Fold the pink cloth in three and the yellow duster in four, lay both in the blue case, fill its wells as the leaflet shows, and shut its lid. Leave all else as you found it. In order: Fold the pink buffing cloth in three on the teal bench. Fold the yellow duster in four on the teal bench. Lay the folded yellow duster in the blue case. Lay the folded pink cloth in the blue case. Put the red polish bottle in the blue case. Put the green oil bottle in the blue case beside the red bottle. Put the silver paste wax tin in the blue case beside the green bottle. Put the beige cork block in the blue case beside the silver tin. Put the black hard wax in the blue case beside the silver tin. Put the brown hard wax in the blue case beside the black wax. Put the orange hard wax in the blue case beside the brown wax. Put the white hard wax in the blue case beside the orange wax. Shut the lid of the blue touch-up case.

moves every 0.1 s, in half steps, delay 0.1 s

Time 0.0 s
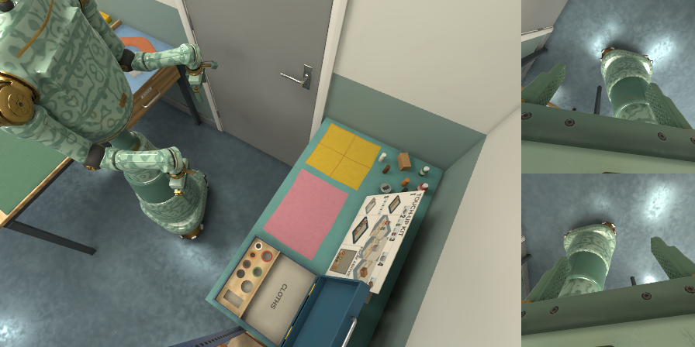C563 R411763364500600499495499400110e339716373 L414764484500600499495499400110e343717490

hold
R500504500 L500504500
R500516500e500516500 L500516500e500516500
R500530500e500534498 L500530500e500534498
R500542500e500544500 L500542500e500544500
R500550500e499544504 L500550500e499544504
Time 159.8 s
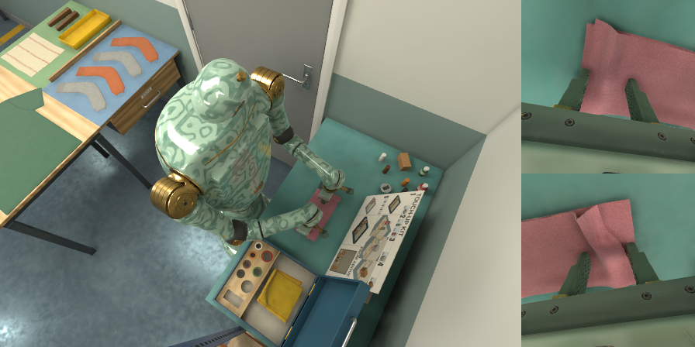C563 R530823334501600502445502416050e460762316 L555823371500600500446500416050e507769425

R500506500
hold
hold
R503506505502500500490 L497502495500500500490
R505506511502500500490 L493502489500500500490
R505506511502500500490 L494502491500500500495
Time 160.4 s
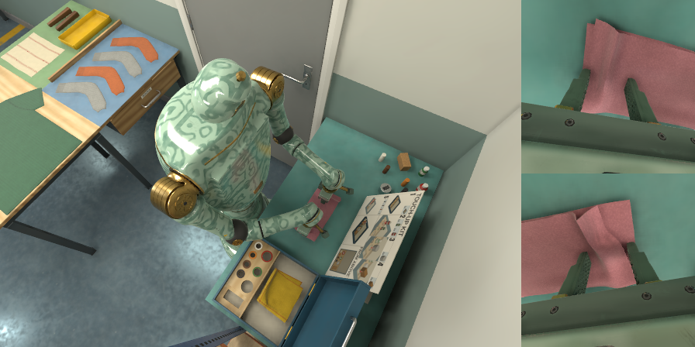C563 R531823335501600501445501416049e460761316 L555823371500600501446501416040e507769425

R501504506502500500495
hold
hold
hold
hold
R502504508500500500490 L495502495498500500490
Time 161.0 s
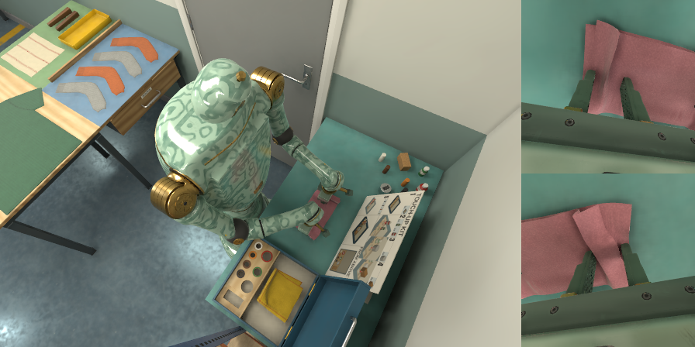C563 R531823336501600501445502416036e461761317 L554823370501600501446501416036e507769424

R505504511500500500490 L493502489498500500490
R504504509502500500495 L494502491500500500490
hold
hold
hold
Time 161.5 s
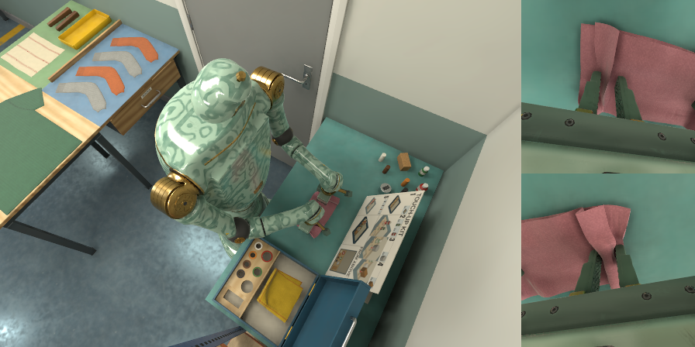C563 R532823337501600501445502416021e462761318 L553823369501600501446501416021e506769424

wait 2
R501504506502500500490 L497502497498500502490
R502504508502500500490 L497502495498500502490
R501504506500500500492 L497502497500498500491
R501504504500500500494 L498502498500498500494
R498504502 L498502498498500500495
hold
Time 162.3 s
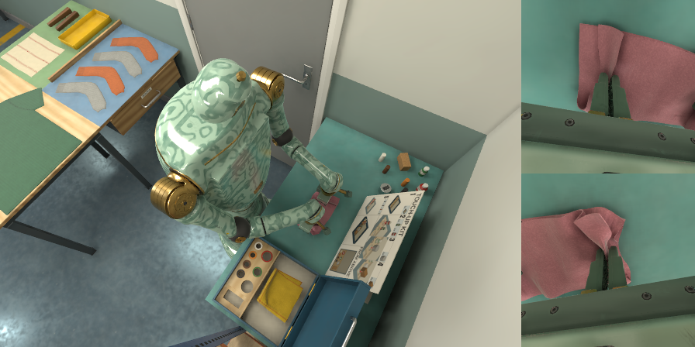C563 R533823338501600501445502416004e462761319 L553823368501600501446501416002e506769423

hold
hold
hold
L500498502500500500540
L503494505500500500540
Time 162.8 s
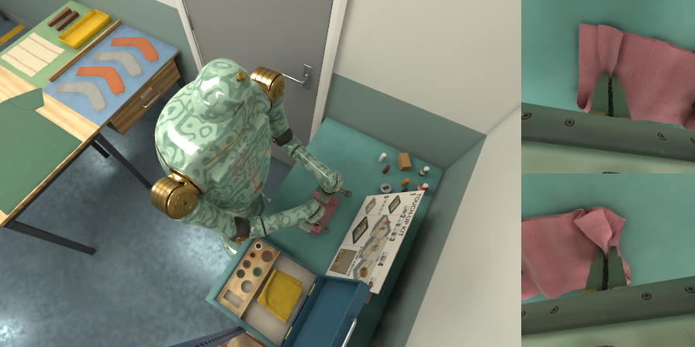C563 R533823338501600501445502416004e462761318 L553823368500600500446500416017e506769423

L504492509500500500525
L504490509
L506492509498500502500
L506496507
L506498507497500503500
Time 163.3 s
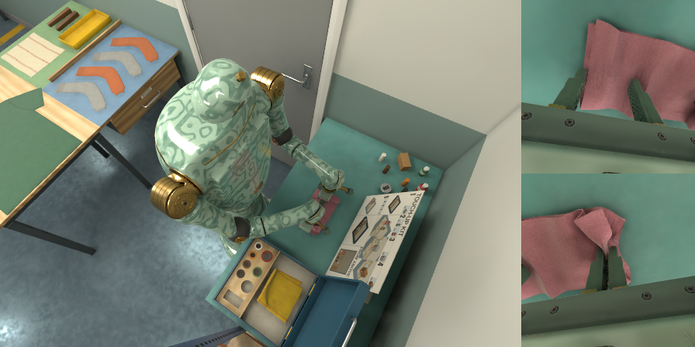C563 R533823338501600501445502416004e462761318 L554821370500600499446499416057e506769424

L504498507
L503498505498500500500
hold
hold
hold
L500504500
